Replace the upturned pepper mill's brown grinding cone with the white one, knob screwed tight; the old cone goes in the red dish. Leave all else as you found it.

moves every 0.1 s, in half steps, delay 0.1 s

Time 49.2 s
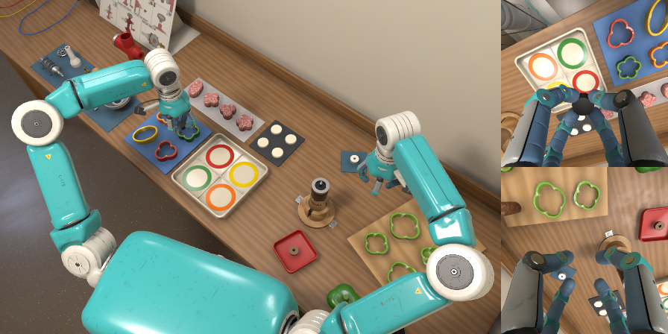C559 R561725380500600500406500533038t500474623i526500623m500526624r475500623e580679311 L434725425500600500405500530020t500515623i517500622m500482623r484500623e374668385

R500496498 Li486499493m502516492r513499494 B502517538
Li486499493m502516492r513499494 B502519527
L502496500i486499493m502516492r513499494 B503520510
R502498498 Li486499493m502516492r513499494
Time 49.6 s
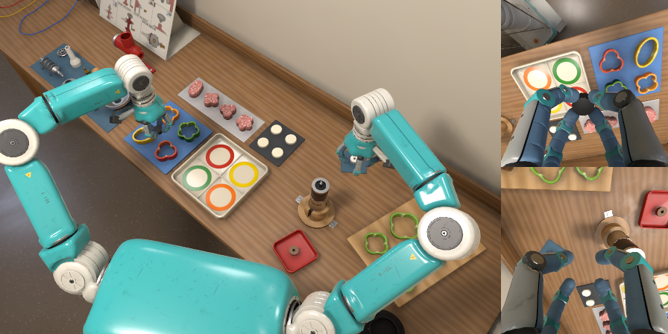C559 R552725392500600500402500522038t500474623i526500623m500526624r475500623e579679326 L420725422500600500402500519020t500515623i517500622m500482623r484500623e366668375

Li486499493m502516492r513499494
Li486499493m502516492r513499494
Li486499493m502516492r513499494
Li486499493m502516492r513499494
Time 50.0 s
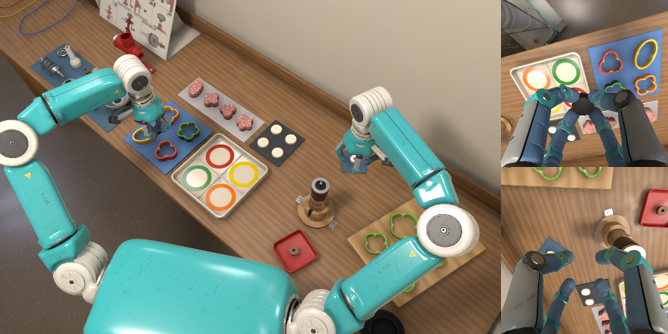C559 R552725393500600500402500521038t500474623i526500623m500526624r475500623e579679327 L420725422500600500402500518020t500515623i517500622m500482623r484500623e366668374

R500498498 Li486499493m502516492r513499494
Li486499493m502516492r513499494
Li486499493m502516492r513499494
Li486499493m502516492r513499494
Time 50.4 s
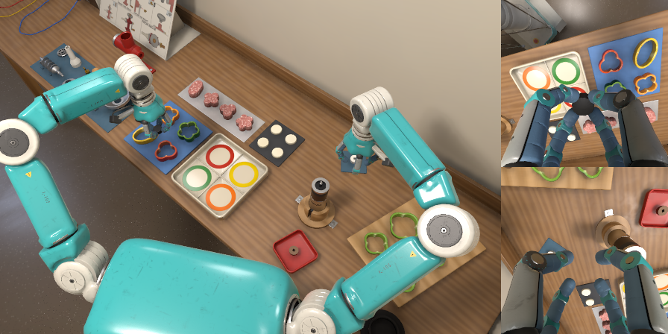C559 R552725393500600500402500521038t500474623i526500623m500526624r475500623e579679326 L420725422500600500402500518020t500515623i517500622m500482623r484500623e366668375

R500498502t500496500i504500500m500503500r496500500 Li486499493m502516492r513499494 B500500500
R505500516t500492500i508500500m500508500r491500500 Li486499493m502516492r513499494
R510500527 Li486499493m502516492r513499494
R518504553 Li486499493m502516492r513499494
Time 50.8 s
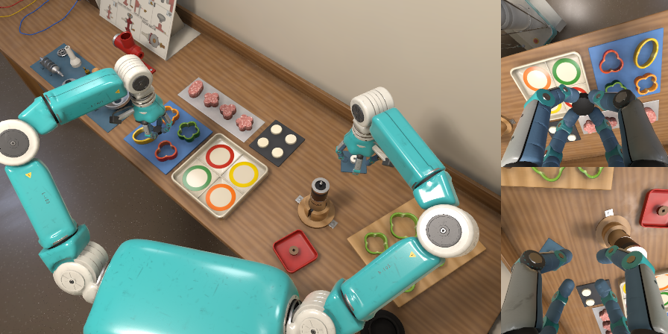C559 R553725394500600500402500521044t500471623i529500623m500528624r472500624e578679327 L420725421500600500402500518020t500515623i517500622m500482623r484500623e366668374

R524512572 Li486499493m502516492r513499494
R524518578e467516565 Li486499493m502516492r513499494
R526528580e463524569 Li486499493m502516492r513499494
R526544578e467536569 Li486499493m502516492r513499494
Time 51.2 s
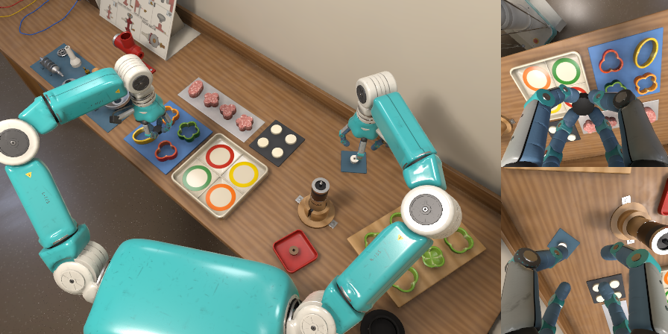C559 R557728409500600500402500521054t500466623i533500623m500534624r466500624e573682339 L420725422500600500402500518020t500515623i517500622m500482623r484500623e366668375

R524558572e471546564 Li486499493m502516492r513499494
R519570559e480550554 Li486499493m502516492r513499494
R513580543e489550541 Li486499493m502516492r513499494
R510588527e498546528 Li486499493m502516492r513499494
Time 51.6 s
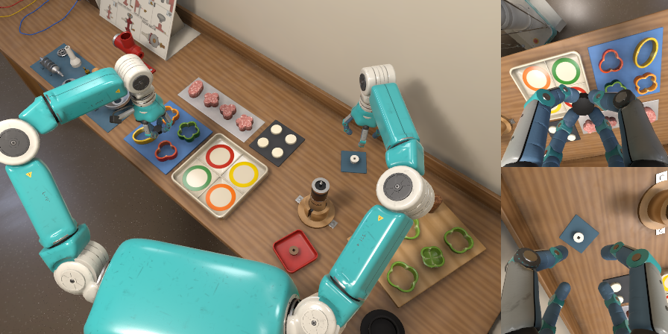C559 R562741425500600500402500521054t500466623i534500623m500534624r466500624e567692353 L420725422500600500402500518020t500515623i517500622m500482623r484500623e366668375

R507592515e505542518 Li486499493m502516492r513499494
R502584506e509534511 Li486499493m502516492r513499494
R500570500 Li486499493m502516492r513499494
R500552498 Li486499493m502516492r513499494
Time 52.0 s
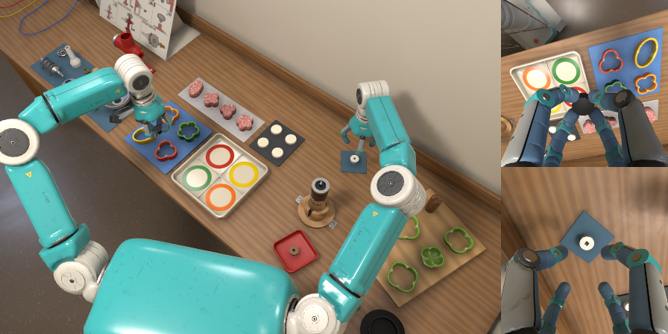C559 R564761430500600500402500521054t500466623i534500623m500534624r466500624e567701358 L420725422500600500402500518020t500515623i517500622m500482623r484500623e366668375

R500532498 Li486499493m502516492r513499494
R498514498 Li486499493m502516492r513499494
Li486499493m502516492r513499494
Li486499493m502516492r513499494
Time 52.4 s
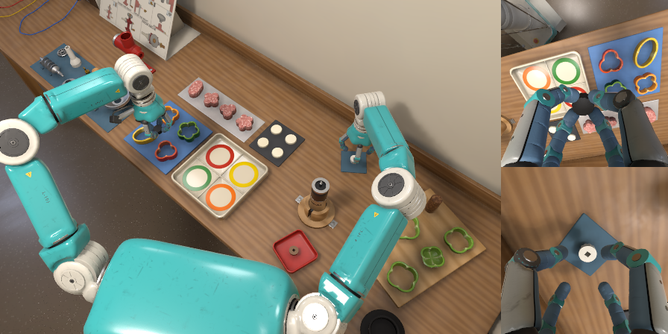C559 R564769430500600500402500522054t500466623i534500623m500534624r466500624e568705358 L420725422500600500402500518020t500515623i517500622m500482623r484500623e366668375

Li486499493m502516492r513499494
R500498498t500505500i496500500m500494500r505500500 Li486499493m502516492r513499494
R500512494i495500500r506500500 Li486499493m502516492r513499494
R497528490t500505500i495500500m500494500r506500500 Li486499493m502516492r513499494
